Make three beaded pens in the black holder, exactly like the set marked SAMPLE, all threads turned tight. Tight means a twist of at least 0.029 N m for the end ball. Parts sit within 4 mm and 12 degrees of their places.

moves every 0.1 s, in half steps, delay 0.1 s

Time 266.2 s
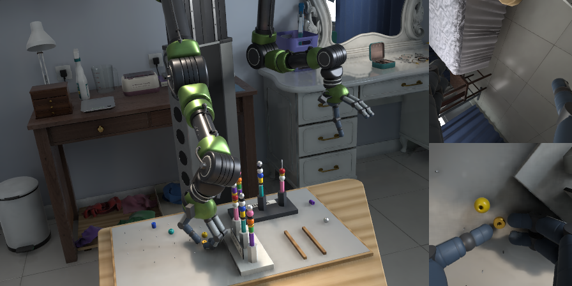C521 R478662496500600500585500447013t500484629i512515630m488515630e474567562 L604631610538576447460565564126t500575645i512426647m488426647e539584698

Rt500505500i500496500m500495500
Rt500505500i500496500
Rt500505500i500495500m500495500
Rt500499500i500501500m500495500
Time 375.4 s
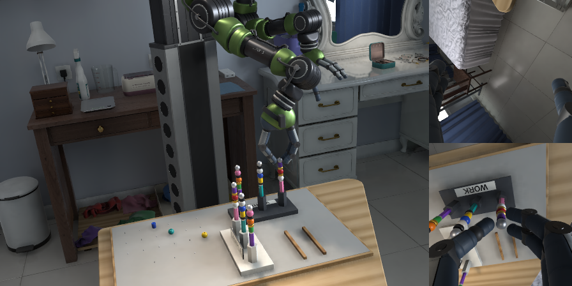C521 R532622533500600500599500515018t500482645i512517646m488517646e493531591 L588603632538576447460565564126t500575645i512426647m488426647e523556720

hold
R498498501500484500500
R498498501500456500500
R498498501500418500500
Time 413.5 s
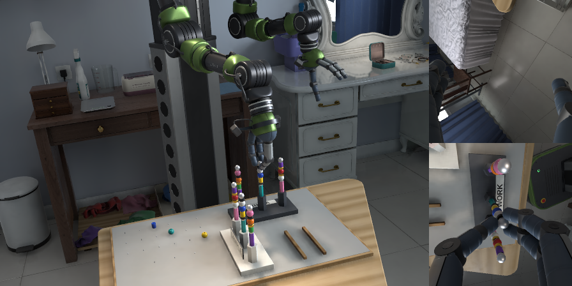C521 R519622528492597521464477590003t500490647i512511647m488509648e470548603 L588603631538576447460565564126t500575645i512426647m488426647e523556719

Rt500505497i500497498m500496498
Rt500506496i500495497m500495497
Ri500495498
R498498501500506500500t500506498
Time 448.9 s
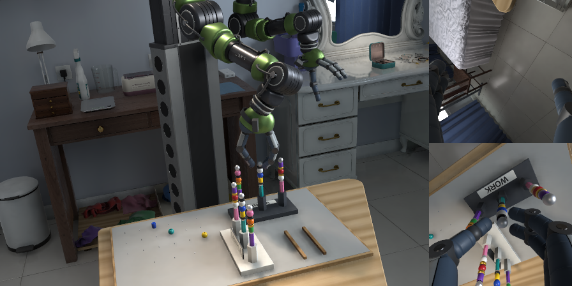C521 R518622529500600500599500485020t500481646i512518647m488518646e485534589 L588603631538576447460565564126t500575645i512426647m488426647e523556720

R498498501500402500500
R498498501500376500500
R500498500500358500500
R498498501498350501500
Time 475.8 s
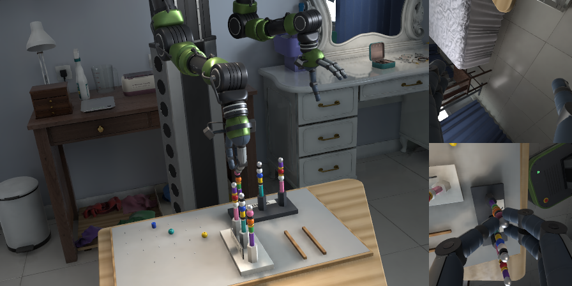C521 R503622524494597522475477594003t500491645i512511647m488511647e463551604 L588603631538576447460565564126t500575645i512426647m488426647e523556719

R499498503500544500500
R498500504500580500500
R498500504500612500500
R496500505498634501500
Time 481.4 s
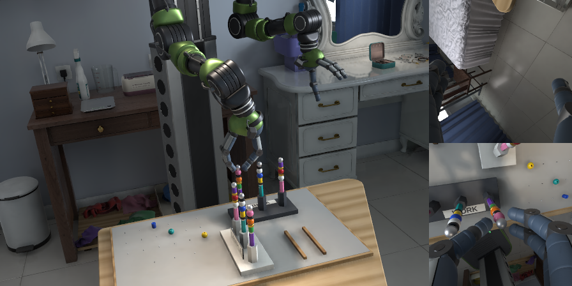C521 R504622526479597490412476459019t500481646i512517646m488518646e463549601 L588603631538576447460565564126t500575645i512426647m488426647e523556719

R495498508502346499500
R495498508503346501500
R494498506503346501500
R494498506503346501500
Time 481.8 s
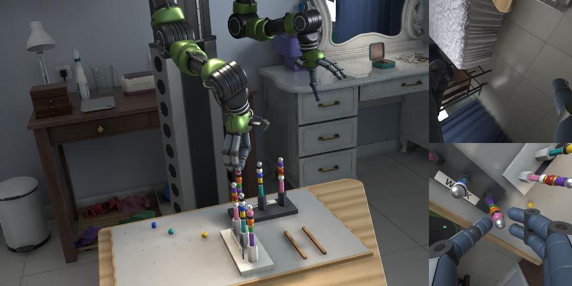C521 R504622526493597477470476408019t500481646i512517646m488518646e465548599 L588603631538576447460565564126t500575645i512426647m488426647e523556719

R493498504503346501500
R494498501501346502500
R494498501501346502500
R496498500501346502500
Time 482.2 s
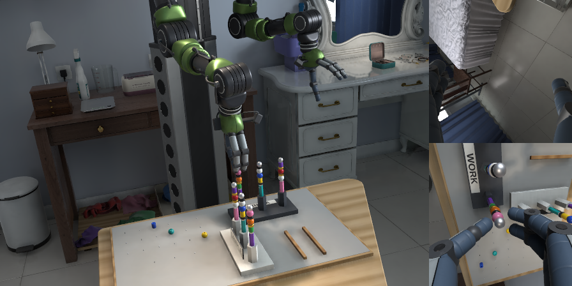C521 R503622526511597479547476415019t500481646i512517646m488518646e466547598 L588603631538576447460565564126t500575645i512426647m488426647e523556719

R495498499501346502500
R495498499502346503500
R496498498500346504500
R496498498499346503500
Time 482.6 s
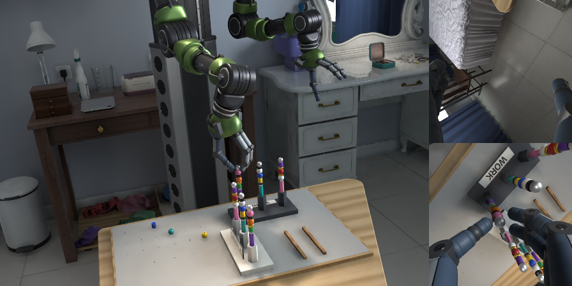C521 R503622525523597494594477476019t500481646i512517646m488518646e467547599 L588603631538576447460565564126t500575645i512426647m488426647e523556719

R498498497499346503500
R498498497499346503500
R501498497499346503500
R502498496498346501500
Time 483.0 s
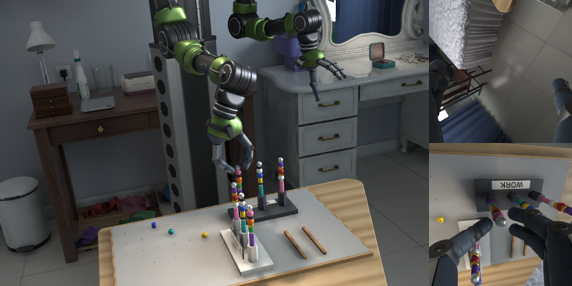C521 R503622525519597513582477553019t500481646i512517646m488518646e466549602 L588603631538576447460565564126t500575645i512426647m488426647e523556719

R503498498498346501500
R503498498497346499500
R503498498497354499500
R503498498497370499500
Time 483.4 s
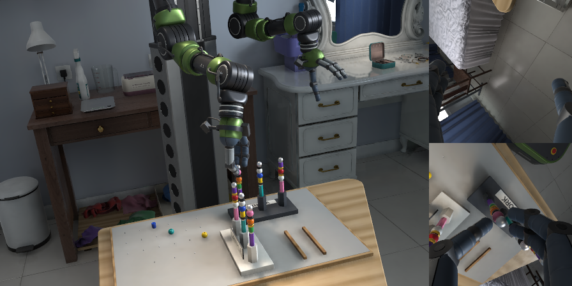C521 R504622525504597523518476595019t500481646i512517646m488518646e464550604 L588603631538576447460565564126t500575645i512426647m488426647e523556719

R502498499496400500500
R500498500497438499500
hold
hold
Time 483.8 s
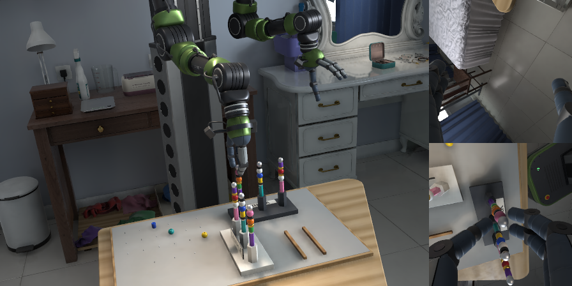C521 R504622524494597522476477594019t500481646i512517646m488518646e463551605 L588603631538576447460565564126t500575645i512426647m488426647e523556719

hold
hold
hold
Rt500505500i500496500m500496500
hold
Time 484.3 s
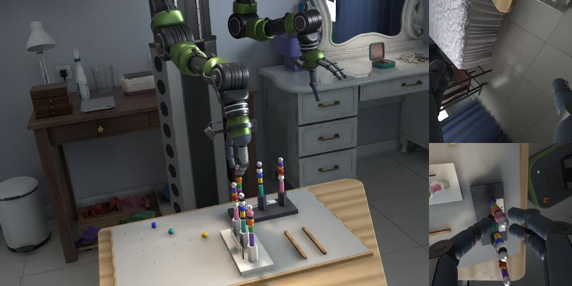C521 R504622524494597522475477594017t500482646i512517646m488517646e463551605 L588603631538576447460565564126t500575645i512426647m488426647e523556719

Rt500505500m500495500
Rt500505500i500496500m500495500
Rt500505500i500496500m500495500
Rt500505500i500496500m500495500
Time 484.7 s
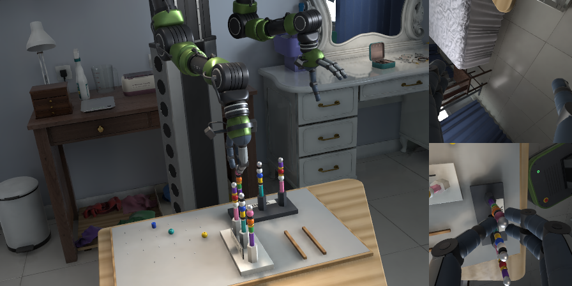C521 R504622524494597522475477594006t500489646i512512646m488511647e463551605 L588603631538576447460565564126t500575645i512426647m488426647e523556719

Rt500501500i500496500m500495500
Rt500499500i500501500m500495500
Rt500502499i500499499m500499499
Rt500507498i500497499m500498499
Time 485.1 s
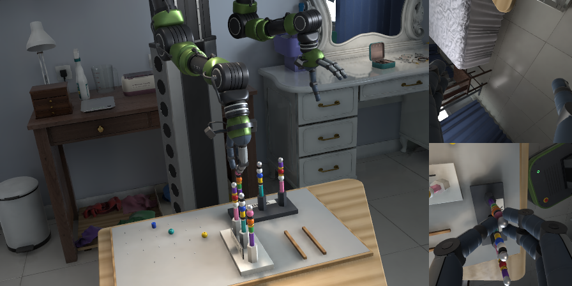C521 R504622524494597522475477594004t500488646i512512647m488509647e463551605 L588603631538576447460565564126t500575645i512426647m488426647e523556719

Rt500508497i500496499m500498498
Rt500505498
R498500501500516500500m500496498
R497500502500544500500
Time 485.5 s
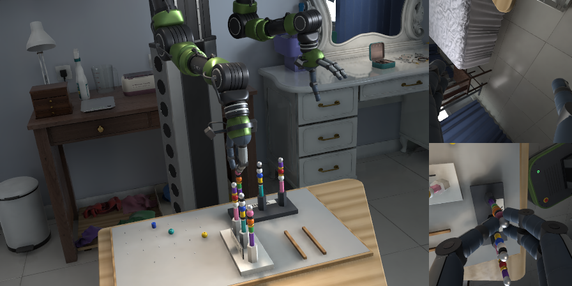C521 R504622524494597522476477594002t500491645i512511647m488510647e463551605 L588603631538576447460565564126t500575645i512426647m488426647e523556719

R496498500500580500500
R494498501500612500500
R494498501500634500500
R492500502498646501500t500505498i500496498
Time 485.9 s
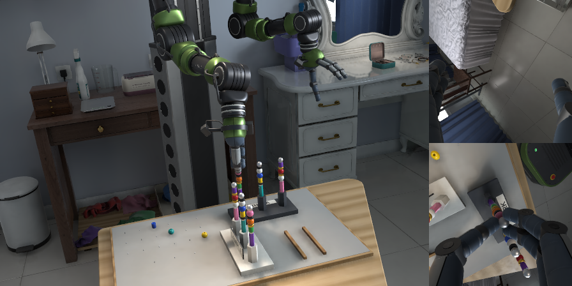C521 R503622525506597523524477594002t500491645i512511647m488509647e464550604 L588603631538576447460565564126t500575645i512426647m488426647e523556719

R493498504498652501500i500495498m500495498
R493498504498654501500
R496498505498656501500
R496498505499656503500
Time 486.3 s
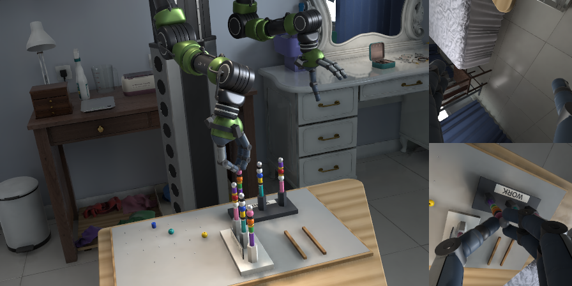C521 R503622525519597513579477556002t500491645i512511646m488509646e465549603 L588603631538576447460565564126t500575645i512426647m488426647e523556719

R497498506501654502500
R498498508501654502500
R498498508501654502500
R500498507501654502500
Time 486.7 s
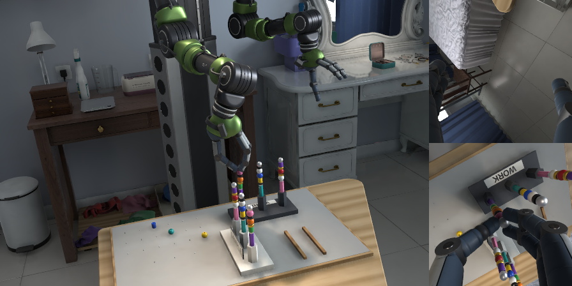C521 R503622526522597492593477470002t500491645i512511646m488509646e467548599 L588603631538576447460565564126t500575645i512426647m488426647e523556719

R500498507501654502500
R501498506502654499500
R501498506502654499500
R503498505502654499500
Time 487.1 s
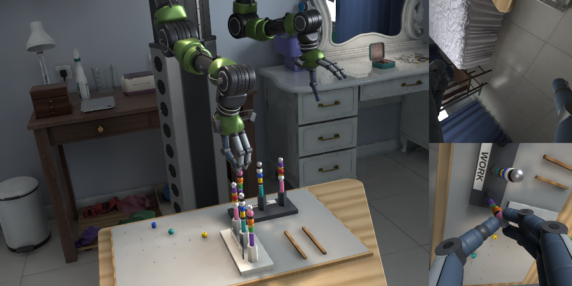C521 R504622526510597478542476412002t500491645i512511646m488509646e467547598 L588603631538576447460565564126t500575645i512426647m488426647e523556719

R505498504502654499500
R505498504502654499500
R505498504502654499500
R504498502501654497500
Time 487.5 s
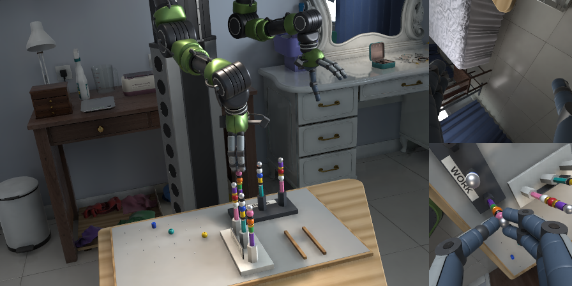C521 R504622526491597478465476410002t500491645i512511646m488509646e465547598 L588603631538576447460565564126t500575645i512426647m488426647e523556719

R504498500501654497500
R503498498501654497500
R503498498501656497500
R502498496501656497500
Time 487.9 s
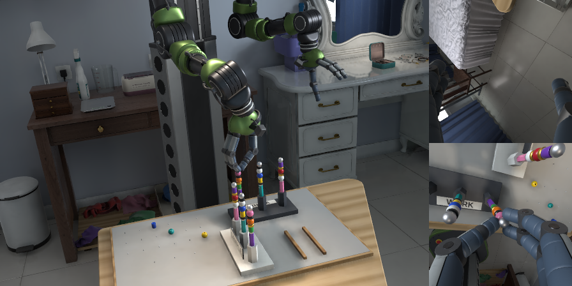C521 R504622525478597491410476464002t500491645i512511646m488509646e464549600 L588603631538576447460565564126t500575645i512426647m488426647e523556719

R501498497498654497500
R500498496498654497500
R498498497498644497500
R500498496498630497500
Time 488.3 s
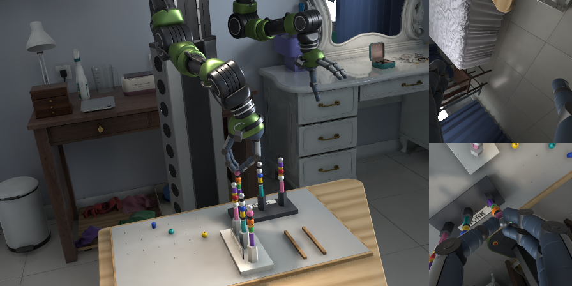C521 R504622525479597510412477541002t500491645i512511646m488509646e463550603 L588603631538576447460565564126t500575645i512426647m488426647e523556719

R501498497499600498500
R502498499499562498500
hold
R499498503498512501500
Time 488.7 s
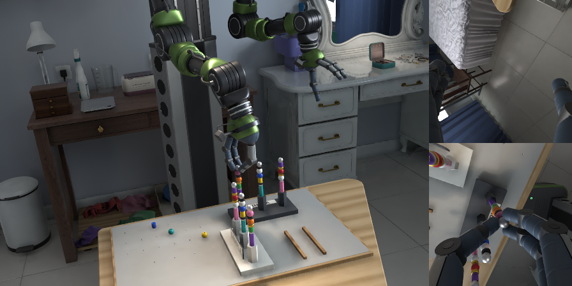C521 R504622524486597517437478574002t500491645i512511646m488509646e463550604 L588603631538576447460565564126t500575645i512426647m488426647e523556719

hold
hold
hold
hold
Rt500503499i500498499m500498499
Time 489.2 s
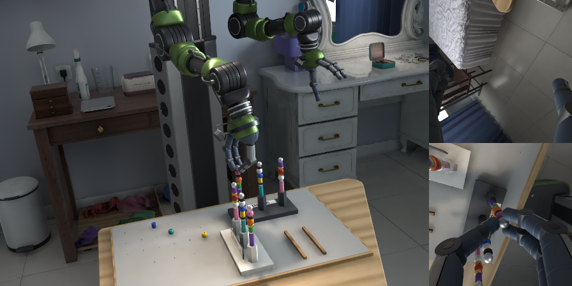C521 R504622524485597517439478576004t500489646i512511647m488510647e463551604 L588603631538576447460565564126t500575645i512426647m488426647e523556719

Rt500499500i500499500m500499500
Rt500498500i500502500m500502500
Rt500497500i500503500m500503500
Rt500497500i500504500m500504500
Rt500493500i500507500m500507500
hold
Ri500502500
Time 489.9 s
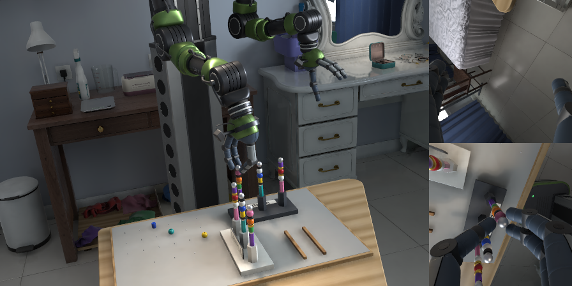C521 R504622524485597517439478576014t500484646i512516646m488515647e463551604 L588603631538576447460565564126t500575645i512426647m488426647e523556719

hold
hold
R499500503500484500500
R502500503500456500500
R501500506500420500500
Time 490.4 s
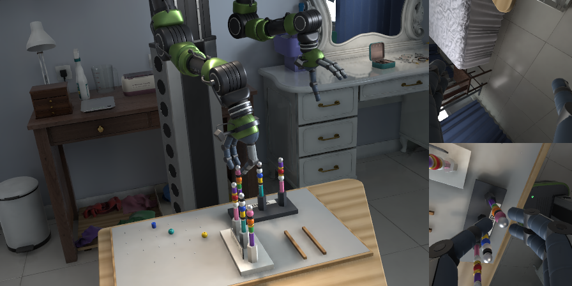C521 R504622524484597516433477571018t500482646i512517646m488517647e463551604 L588603631538576447460565564126t500575645i512426647m488426647e523556719

R501498506500386500500
R502498508500364500500
R502498508502352499500
R501498506501348497500
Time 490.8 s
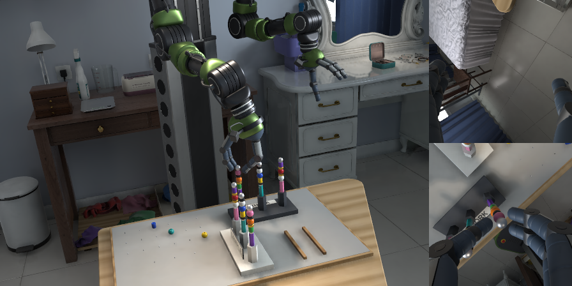C521 R504622525476597504404476517018t500482646i512517646m488517647e463550603 L588603631538576447460565564126t500575645i512426647m488426647e523556719

R500498507501346497500
R500498507501346497500
R498498508502346499500
R497498506502346499500
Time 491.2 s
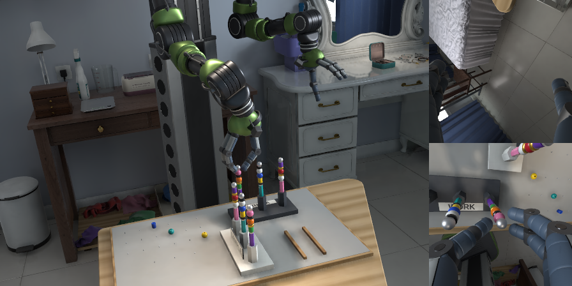C521 R504622526481597486422476442018t500482646i512517646m488517647e464549600 L588603631538576447460565564126t500575645i512426647m488426647e523556719

R494498506502346499500
R494498506503346501500
R493498504501346502500
R495498503501346502500
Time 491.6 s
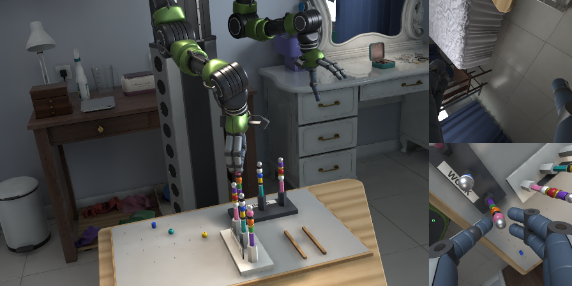C521 R504622526495597477480476405018t500482646i512517646m488517647e465548598 L588603631538576447460565564126t500575645i512426647m488426647e523556719

R494498501501346502500
R494498501501346502500
R494498501502346503500
R496498500502346503500
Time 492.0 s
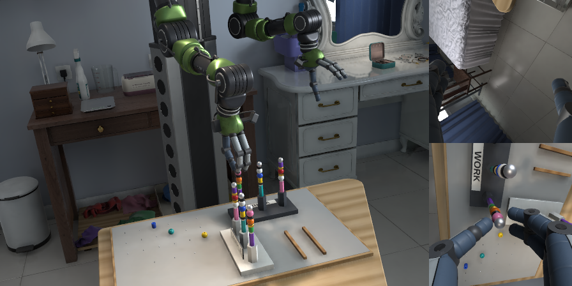C521 R503622525516597482563476426018t500482646i512517646m488517647e467547598 L588603631538576447460565564126t500575645i512426647m488426647e523556719

R495498499502346503500
R496498498501346502500
R496498498499346503500
R498498497499346503500
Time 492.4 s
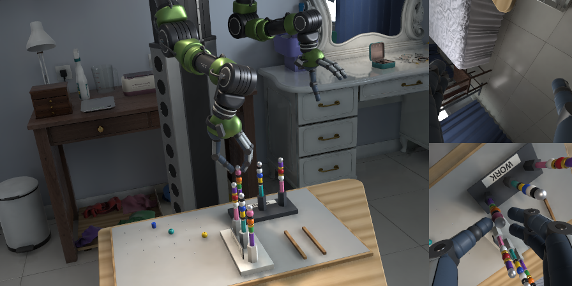C521 R503622525524597499597476496018t500482646i512517646m488517647e467548599 L588603631538576447460565564126t500575645i512426647m488426647e523556719

R500498496499346503500
R501498497498346501500
R501498497498346501500
R503498498498346501500
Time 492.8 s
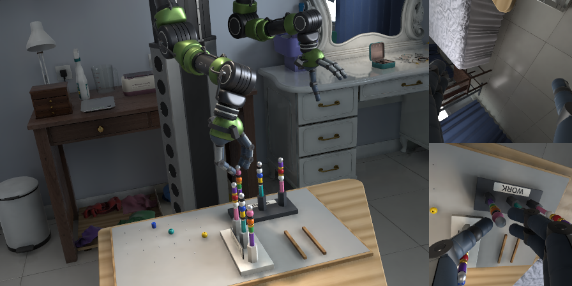C521 R504622525517597517569476568018t500482646i512517646m488517647e465549602 L588603631538576447460565564126t500575645i512426647m488426647e523556719

R503498498496346500500
R503498498496354500500
R502498499497368499500
R501498497497400499500
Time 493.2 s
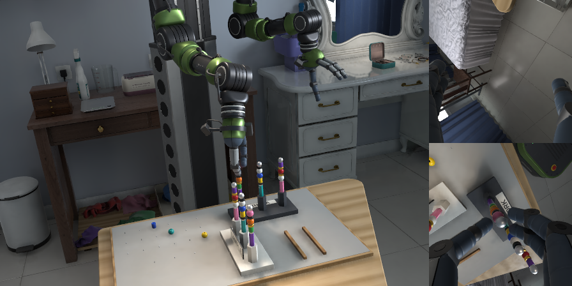C521 R504622525500597523501477597018t500482646i512517646m488517647e464550604 L588603631538576447460565564126t500575645i512426647m488426647e523556719

R501498497497438499500
hold
hold
hold
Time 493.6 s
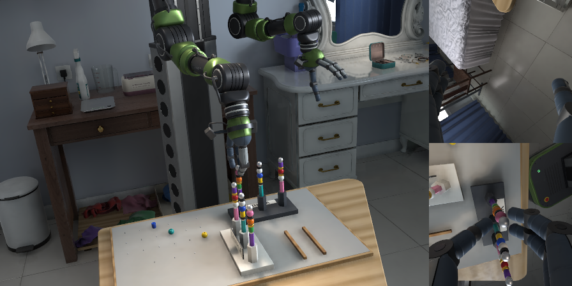C521 R504622524494597521475478594018t500482646i512517646m488517647e463550604 L588603631538576447460565564126t500575645i512426647m488426647e523556719

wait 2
Rt500505500i500496500m500495500
hold
Rt500505500i500495500m500495500
Rt500505500i500495500m500495500
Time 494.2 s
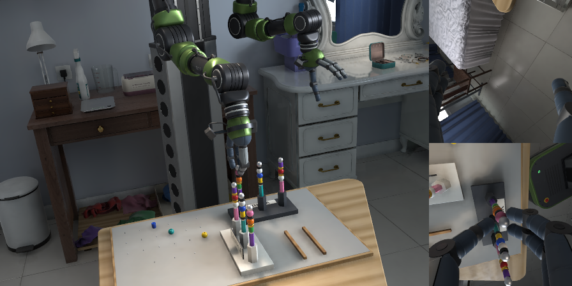C521 R504622524494598521475478594013t500485646i512515646m488515647e463550604 L588603631538576447460565564126t500575645i512426647m488426647e523556719

Rt500505500i500495500m500495500
Rt500505500i500495500m500495500
Rt500500499i500499500m500494500
Rm500494500
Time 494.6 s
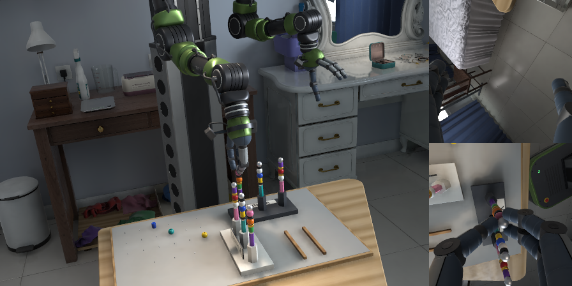C521 R504622524494597521475478594004t500489646i512511647m488510647e463550604 L588603631538576447460565564126t500575645i512426647m488426647e523556719

Rt500505498i500497498m500497498
Rt500508498i500496498
R498498504500514500500t500507498m500500498
R496498505500542500500i500497499m500498499
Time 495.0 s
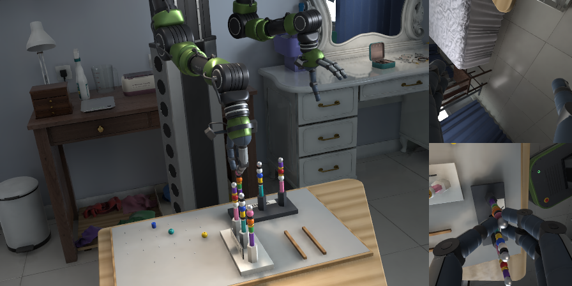C521 R504622524494597521475478594002t500490645i512510646m488509647e463550604 L588603631538576447460565564126t500575645i512426647m488426647e523556719

R494498506500576500500t500504499i500496499m500496499
R493498504500608500500
R493498504500630500500
R493498504500642500500t500505498m500496498
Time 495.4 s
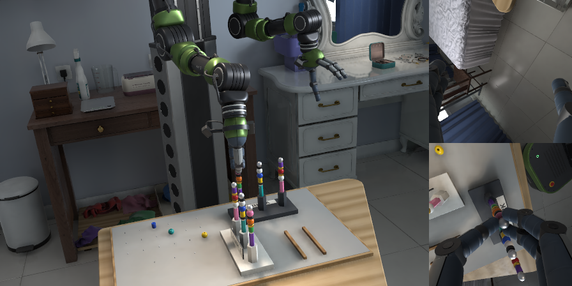C521 R503622525503597523513477596002t500490646i512510647m488509647e464550604 L588603631538576447460565564126t500575645i512426647m488426647e523556719

R493498504500648500500i500495498
R493498504498650501500t500506497
R496498505499650503500m500496498
R497498506499650503500
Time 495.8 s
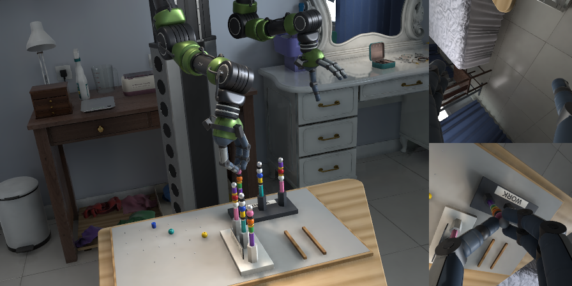C521 R503622525519597514577476559001t500491645i512510647m488509647e465549602 L588603631538576447460565564126t500575645i512426647m488426647e523556719

R497498506501650502500
R497498506501650502500
R498498508501648502500
R498498508501648502500
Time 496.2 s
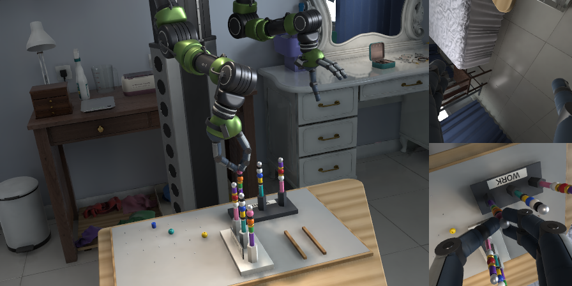C521 R503622526523597497596477486001t500491645i512510647m488509647e467548600 L588603631538576447460565564126t500575645i512426647m488426647e523556719

R501498509501648502500
R501498506501650502500
R503498505502650499500
R503498505502650499500
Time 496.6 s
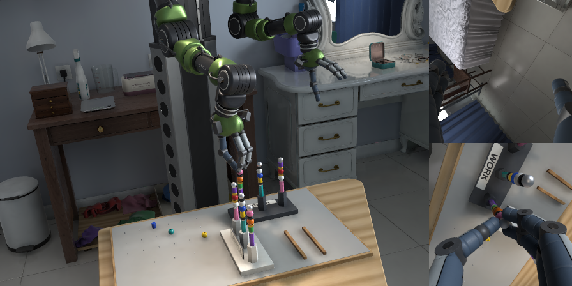C521 R504622526515597483566477428001t500491645i512510647m488509647e467547598 L588603631538576447460565564126t500575645i512426647m488426647e523556719

R503498505502648499500
R505498504502648499500
R504498502502650499500
R505498501502650499500
